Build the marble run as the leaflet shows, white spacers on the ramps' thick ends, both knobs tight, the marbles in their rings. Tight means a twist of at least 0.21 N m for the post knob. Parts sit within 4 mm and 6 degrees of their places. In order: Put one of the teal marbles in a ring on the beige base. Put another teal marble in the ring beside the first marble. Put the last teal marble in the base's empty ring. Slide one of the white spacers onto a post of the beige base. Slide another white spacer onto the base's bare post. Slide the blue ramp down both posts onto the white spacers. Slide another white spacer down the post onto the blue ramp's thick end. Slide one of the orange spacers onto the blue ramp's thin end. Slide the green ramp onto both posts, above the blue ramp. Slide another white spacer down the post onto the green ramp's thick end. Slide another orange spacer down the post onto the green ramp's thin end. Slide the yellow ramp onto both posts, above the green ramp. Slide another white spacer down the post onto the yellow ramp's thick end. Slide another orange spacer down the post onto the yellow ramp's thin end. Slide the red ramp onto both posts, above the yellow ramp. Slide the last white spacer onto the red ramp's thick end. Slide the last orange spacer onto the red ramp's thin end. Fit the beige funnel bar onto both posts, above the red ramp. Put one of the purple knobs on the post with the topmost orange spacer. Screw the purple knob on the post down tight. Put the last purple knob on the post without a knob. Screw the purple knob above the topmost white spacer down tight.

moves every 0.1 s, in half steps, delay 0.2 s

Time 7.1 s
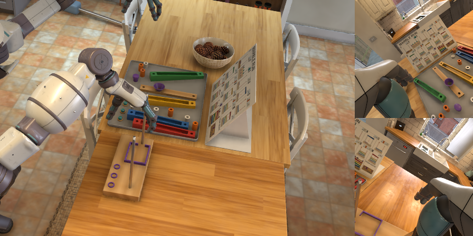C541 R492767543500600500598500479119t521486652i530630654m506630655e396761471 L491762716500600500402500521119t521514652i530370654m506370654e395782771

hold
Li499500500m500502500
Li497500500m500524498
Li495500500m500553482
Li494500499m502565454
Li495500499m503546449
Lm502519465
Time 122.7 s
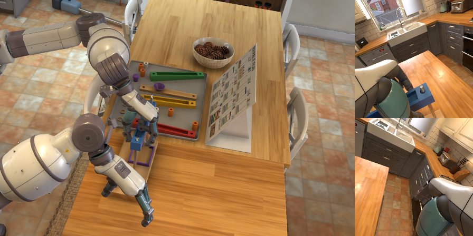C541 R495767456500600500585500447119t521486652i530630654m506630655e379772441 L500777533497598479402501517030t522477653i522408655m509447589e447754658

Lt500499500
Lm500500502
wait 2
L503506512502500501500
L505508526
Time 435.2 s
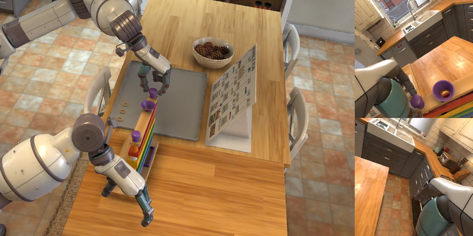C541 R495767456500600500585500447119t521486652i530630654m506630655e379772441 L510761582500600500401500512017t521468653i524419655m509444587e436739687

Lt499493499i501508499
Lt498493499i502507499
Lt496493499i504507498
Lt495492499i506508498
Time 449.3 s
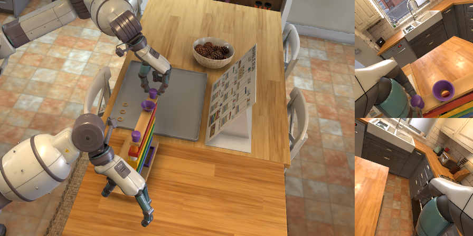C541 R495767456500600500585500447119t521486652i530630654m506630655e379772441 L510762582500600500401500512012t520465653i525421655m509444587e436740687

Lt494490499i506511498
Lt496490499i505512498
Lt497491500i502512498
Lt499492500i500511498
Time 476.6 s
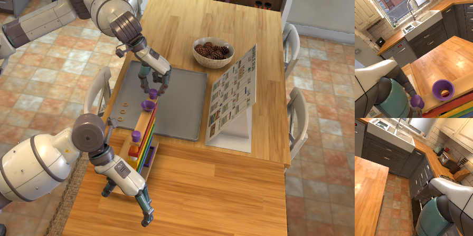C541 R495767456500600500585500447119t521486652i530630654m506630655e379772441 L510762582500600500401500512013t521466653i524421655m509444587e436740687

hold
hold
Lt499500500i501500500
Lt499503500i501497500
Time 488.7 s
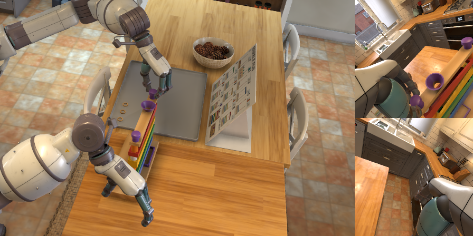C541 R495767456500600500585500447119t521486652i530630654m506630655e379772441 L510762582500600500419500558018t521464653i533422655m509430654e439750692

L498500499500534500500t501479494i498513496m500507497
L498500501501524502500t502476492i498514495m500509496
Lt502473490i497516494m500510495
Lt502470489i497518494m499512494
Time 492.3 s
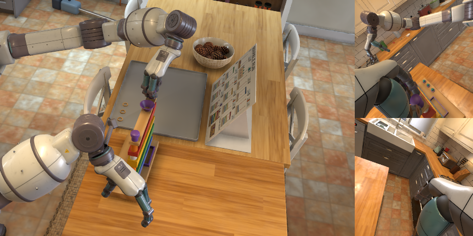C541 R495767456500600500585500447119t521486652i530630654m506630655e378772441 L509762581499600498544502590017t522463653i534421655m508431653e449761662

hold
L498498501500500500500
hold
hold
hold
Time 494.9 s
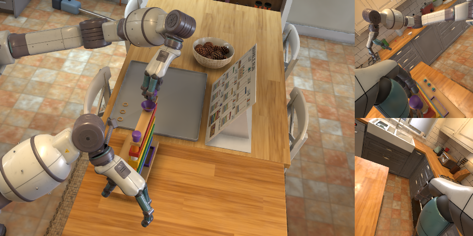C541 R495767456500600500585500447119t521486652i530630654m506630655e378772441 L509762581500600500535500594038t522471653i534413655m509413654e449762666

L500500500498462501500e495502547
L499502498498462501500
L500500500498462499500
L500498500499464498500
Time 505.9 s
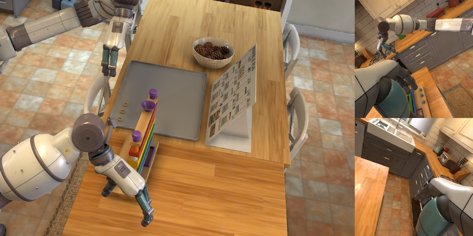C541 R495767456500600500585500447119t521486652i530630654m506630655e378771441 L471745590499600500507500600059t521482654i534402655m509402654e440757697

hold
hold
hold
hold
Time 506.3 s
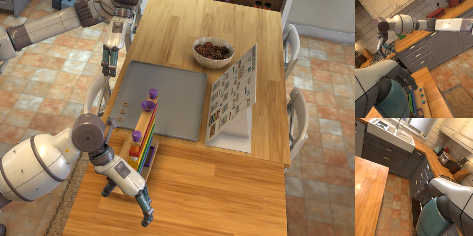C541 R495767456500600500585500447119t521486652i530630654m506630655e378771441 L471745590499600500507500600059t521482654i534402655m509402654e440757697

done
